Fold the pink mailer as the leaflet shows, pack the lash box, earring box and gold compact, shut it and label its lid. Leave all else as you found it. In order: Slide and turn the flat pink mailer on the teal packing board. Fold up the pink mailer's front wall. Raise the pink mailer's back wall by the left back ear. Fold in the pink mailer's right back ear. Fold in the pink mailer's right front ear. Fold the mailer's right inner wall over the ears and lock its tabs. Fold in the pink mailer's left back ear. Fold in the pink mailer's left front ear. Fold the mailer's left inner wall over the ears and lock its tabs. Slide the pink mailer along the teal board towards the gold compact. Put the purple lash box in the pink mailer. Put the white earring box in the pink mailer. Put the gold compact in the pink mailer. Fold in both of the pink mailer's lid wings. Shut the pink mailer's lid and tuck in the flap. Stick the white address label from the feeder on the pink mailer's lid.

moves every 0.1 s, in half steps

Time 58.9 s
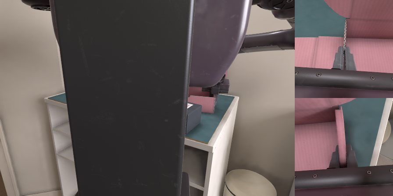C518 R576581471509594532596500472009e612502388 L521573487525564573594501467002e439481438

hold
hold
R496500500516498495500
R497498501530498491500
R496502498530500491509
R494506494523498494500
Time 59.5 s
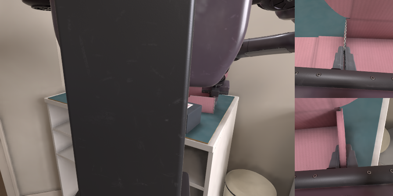C518 R576581472514588546596500471010e615503383 L521573487526564573594501466002e439481438

R492512494521496495500
R491514491521496495500
R491514491514498496500
R492516489509498496492
hold
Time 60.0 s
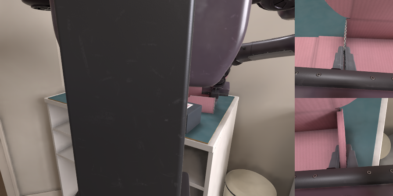C518 R577580472515584552596500472010e617503380 L521573486526564573594501466002e439481438

hold
R490516488508498498504
R490518488
R490522488
R490526488
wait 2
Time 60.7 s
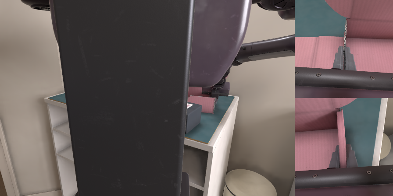C518 R577580472515584553596500471009e617503380 L521573486526563573594501466002e439481438

hold
R490526488508496498510
R490526488508496498507
R493526487506498497500
hold
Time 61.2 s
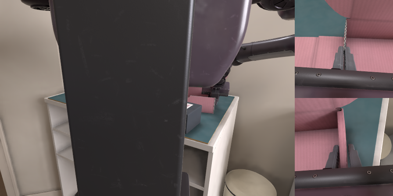C518 R576580472515584552596501472019e617503380 L521573486526563573594501466002e439481438

hold
R495528488
R495530488
hold
hold
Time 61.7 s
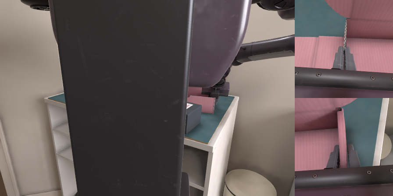C518 R576581472515584552596501472016e617503380 L521573486526563573594501466002e439481438

hold
R493522487 L496502498497498501520
R492514485509500496500e504498493 L496498498
R491506482509502496500
R491502482509502496490 L495494497
R491502486 L493472487
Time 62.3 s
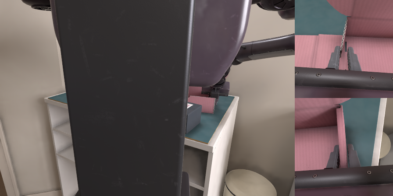C518 R576580470516583553596500471016e617502379 L521573486525564573594501467022e439481438

L491448479
L491438475
L489442478496496495492
R495508497 L489464499477474474500e471508496
L492490519456452450486e468530492
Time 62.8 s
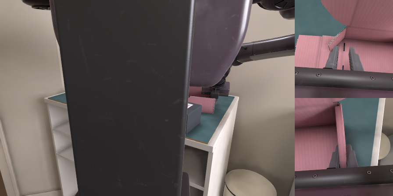C518 R576579470517582554596500471009e618502379 L519559482525567570596490475022e431478437

L491502529449442439500e467536489
R495508497503500499500 L491500529447440438487
L491498525447438438500
L492496523449438439500
L491496513451434442500
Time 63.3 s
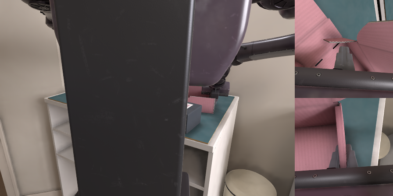C518 R576579470516583554596500471009e618502379 L517559490535581548568443546000e422488434

L488496505452430445500
L487496502454428446500
L487496502456428447500e476534481
L487496502454426446500e479532480
L488496505451428447500
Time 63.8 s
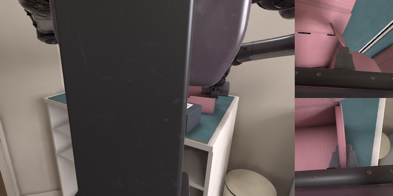C518 R576579470516583554596500471009e618502379 L514558491547579540488461591000e415498428

L487500507448430452500
L486504509446430453500
L488506510443430454500
L490506515444432457500
L498512538446442469500
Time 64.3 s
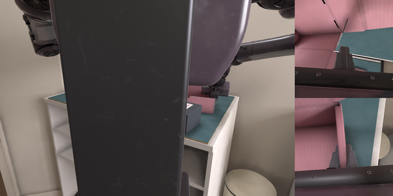C518 R576579470517583554596500471009e618502379 L511559495557575534427526564000e413508423

L507528556449458482500
L512568542464474490500
L506598514484488496500e545520506
L504572480
L512520456504498502500
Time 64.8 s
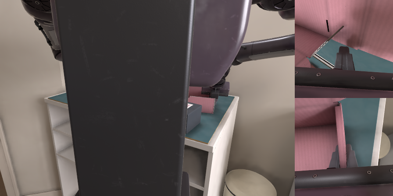C518 R576579470516583553596500471009e618502379 L513576502557578526420547536000e426512426

L522500446503498504500
L531500451503500504500
L541500461503500504500
L548502469502500505500
L552500482502500508500
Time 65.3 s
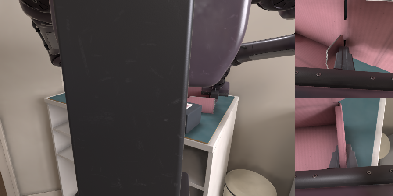C518 R575579470516583554596500471009e618502379 L523576490554579528417543536000e426516424

L553498499502498508500
L553498515503498506500
L547498523503498506500
L527498514
hold
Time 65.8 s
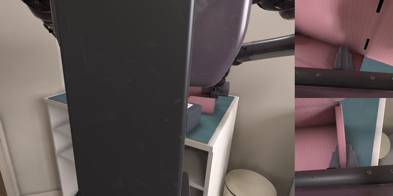C518 R576579470516583554596500470009e617502379 L536576493548582531414537536000e440514428

hold
L492498498
L477500488499502497500e475500496
L459500476498502495500e449506489
L445500480498502492500e442508485
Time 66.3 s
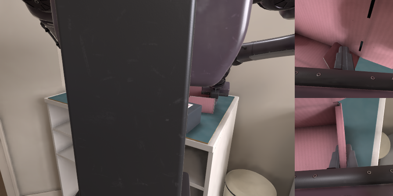C518 R576579470516583554596500470009e617502379 L531576490550581530415539536000e434515426

L442498494496502491500
L445498509496502491500
L450492514
L457456504499502497500
L466418487496502498500
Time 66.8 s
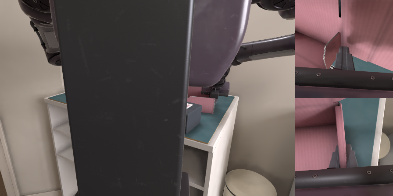C518 R576579470516583553596500471009e618502379 L517572491556579527418545536000e421514423

L466422453490502497500
L462448421485506494500e446484483
L458474403479508493500
L458498396476508494500
L464526402477508492500
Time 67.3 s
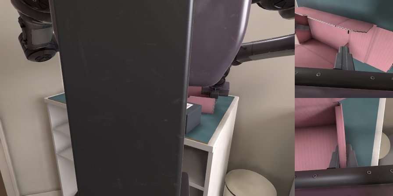C518 R576579470517583554596500471009e618502379 L506559471560579513422554533000e406511417

L472552417480508491500
L483580455
L495592493496502500500
L504560522
L509518543
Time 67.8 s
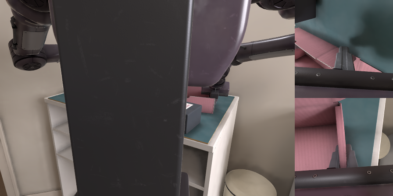C518 R575579470517583554596500471009e617502379 L503578462563577503426560530000e404517411

R496506498 L513498552501500503500
L517496550501500507500
L524496544499500511500
L533498536496500516500
L541498526491502518500
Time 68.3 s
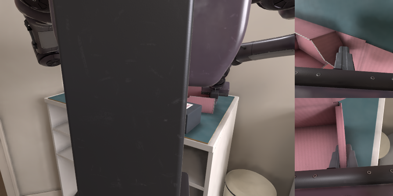C518 R576579470517583553595500470009e617502379 L509578475557582501421554530000e418515422

L546498515485504515500
L550498504482504513500
L548498494480506512500
L547498480481506510500
L544498469484504509500
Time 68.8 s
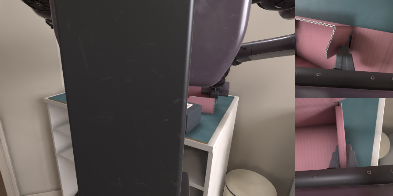C518 R576579470517583553595500470009e617502379 L522577476546587483416549525000e443507432

L533498459489502508500e539482507
L522500455495502504500e505494503
L509500471e498502499
L500500487e504500502
hold
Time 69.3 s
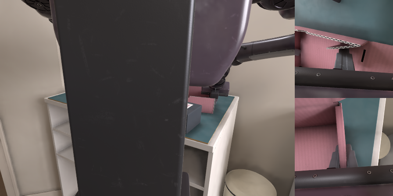C518 R575579470516583554596500471009e617502379 L528578468542588478415546524000e447505432

L498498499500500500500
L496498503
L488498519501500498500
L477498535502498496500e504478509
L465498540508496493500e475488505
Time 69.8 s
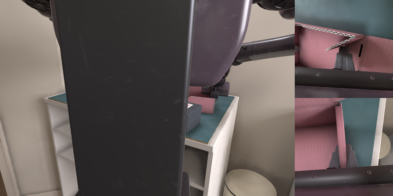C518 R575579470516583554596500471009e618502379 L526577472543588479415547524000e447503433

L454498535517496489500e436508493
L447500519522494489500
L442492510521494491500
L438458515513496493500
L432426525506498497510
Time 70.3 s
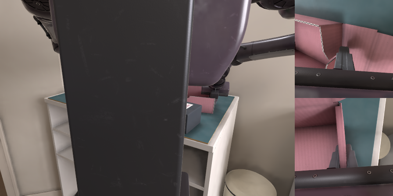C518 R575579470516583554596500471009e618502379 L511573479551586495418550528000e425505429

L420438544506500497500
L407468557507500495520
L400488565510500494500
R496506498504500500500 L401498567511500492521
R499504497508500511500 L405524556510500494500
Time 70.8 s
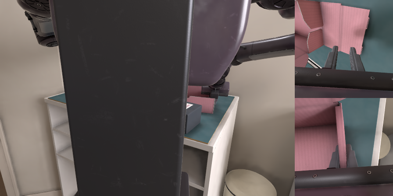C518 R575579470516583554596500471009e618502379 L486565495556583503421552532025e414499428

R499504497511500522500 L418544543506500497500
R502502496512500524500 L455538521
R499500497512500524500 L494522503
R499500497 L520510492
R496500498506500506500 L533502486502498501500
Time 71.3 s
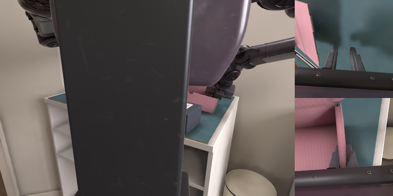C518 R576579470501581559594520472009e622500371 L477573501557582505422552533025e415500428

L537500486
L534496486500500500506e509500505
R496502498503502499500 L526476489e505490507
R496502498501502498500 L513456493499500497511e498486504
R496502498500500496500 L514450494498500495500
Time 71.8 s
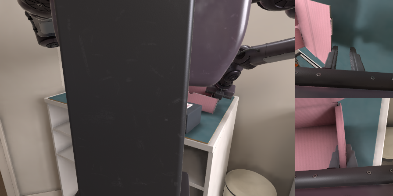C518 R576579470501581559594520471009e622500371 L485568498557582505422553533025e414500428

R496502500500500491500 L526454489498500492520
R494504499499500488500 L540460485498500490500
R494504499499500488500 L544468485498500490507
R493506501500498487500 L549478485500500487500
R493506501499498486500 L554486483501498485507
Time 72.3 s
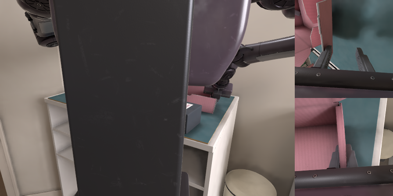C518 R576579470510582556595509470009e620501375 L495558495565576504427560532052e414500427

R494506499499498488500 L554494483503498486500
R494506499503498490500 L553496485502498488506
R494506499504498493500 L554498483501498489500
R494506499503498495500 L554500483501500489500
L551506484498500490500
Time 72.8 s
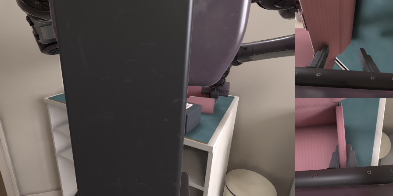C518 R575579470516583553596500470009e617503378 L510558491573568506434568532064e416506426

R496506498 L550510483498500495503
L547516484499500497500
L547518484
L541520486501500503500
L533520488504498509497e520498509
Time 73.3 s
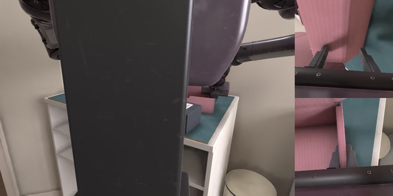C518 R575579470516583553596500471009e617503378 L522562488575566506436570531067e423511426

L524516490510494519500e513492509
L511512492515492526495e513492509
L506512494518492530500e516492508
L502514496519492533497
L502514496519492533500
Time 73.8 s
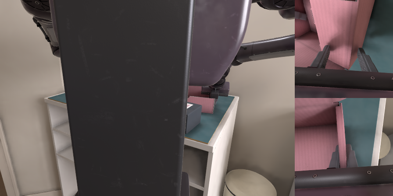C518 R575579470516583554596500471009e617503378 L526565486559578519421551534060e426508428

L500514496518490530500
L501514494518490530500
L500514496518492530494
L500514496518492530500
L497514496517492527500
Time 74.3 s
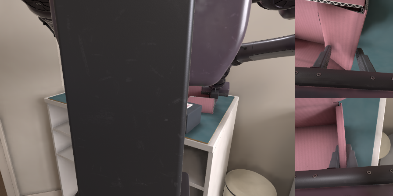C518 R575579470516583553596500471009e617503379 L527569485530587539407517533054e435507431

L498508499511494517500
L497504501
hold
L496502500
hold
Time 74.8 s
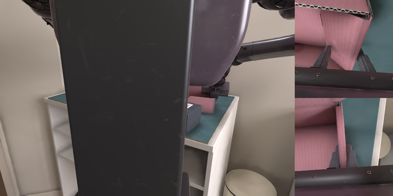C518 R575579470516583553596500471009e617503379 L527570485523587544405509531054e438507431

R496506498505500498506 L496506500500500504495
L496514500499498511500
L496518498497496514491
L496520498497498514500
L496520500494498511494
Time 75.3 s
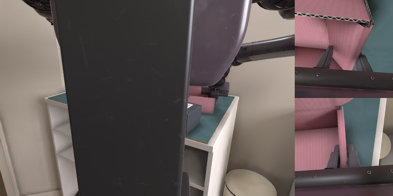C518 R575580470516583554596501471015e617503379 L526574485514589543404501529045e444507432

L494520499489498508500
L495526497486500504493
L493530501485500503500
L493524501487500502488
R497504496 L488510501
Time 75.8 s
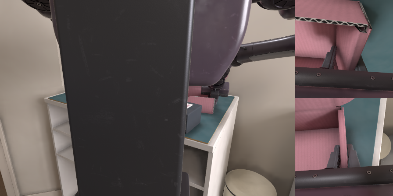C518 R575580470516582554596501471015e617503378 L525580486510594532404500529030e450506432

L487506502499500502490
L483506502501500503490
L483506502500500504490
L485506503500500504490
L486506501502500505490
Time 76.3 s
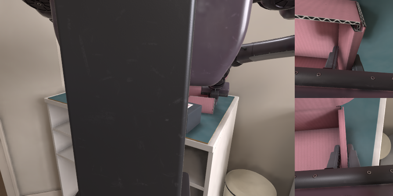C518 R575580470516582554596501470015e617503378 L524580486512594531404502529022e448507432

L488506501502498505490
L488506501501498507490
L491508500502500505491
L491508500500500504491
L491508500500500504492
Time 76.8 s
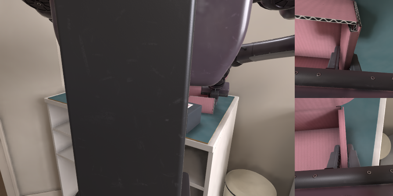C518 R575580470516582555596500471015e617503378 L523580486511594531404501529015e448507432

L494508499500500504493
L494506499503498504500
L498504499509498500505e491500500
L501502498518500496516
L502498496523500494500
